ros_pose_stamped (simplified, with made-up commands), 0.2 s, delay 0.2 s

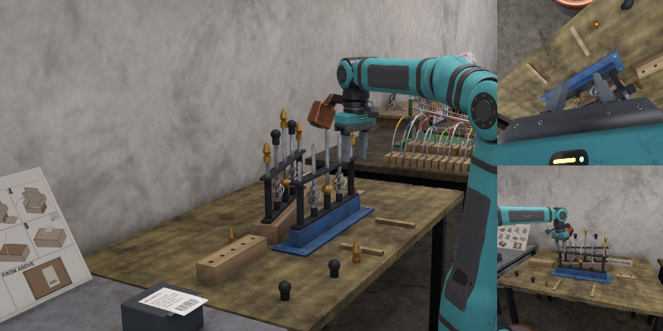R 461 -190 1025, 2 -1 -100, 19 98 0, 49. Base. Camera -493 1232 1410, 67 -70 -23, -73 -68 -3
pose: {position: {x: 0.4610, y: -0.1895, z: 1.0248}, orientation: {x: 0.096, y: 0.995, z: -0.003, w: 0.009}}
gripper: {position: 0.0494}
base: {forward: 0.0000, left: 0.0000, turn_left: 0.000}

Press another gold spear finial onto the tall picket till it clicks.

pose: {position: {x: 0.4067, y: -0.1156, z: 0.9509}, orientation: {x: 0.066, y: 0.998, z: 0.000, w: 0.002}}
